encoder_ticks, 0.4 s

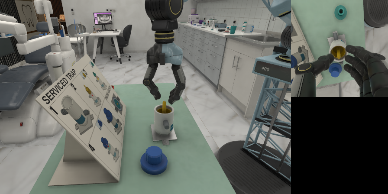R joints 34 41 43 96 -30 57 -124, 743 -42 982, -3 4 -100, -80 60 5, 28, tips 0 -27 176, 30 24 178, 0 25 178, -30 24 178. Torso joints 493. Camera 1037 428 1245, -38 -81 -45, -90 43 -1
2438,2517,2538,3144,1710,2695,638,28,0,-27,176,30,24,178,0,25,178,-30,24,178,493

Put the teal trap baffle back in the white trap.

2535,2481,2539,3235,1710,2642,579,36,0,-31,176,30,29,178,0,28,178,-30,28,178,493
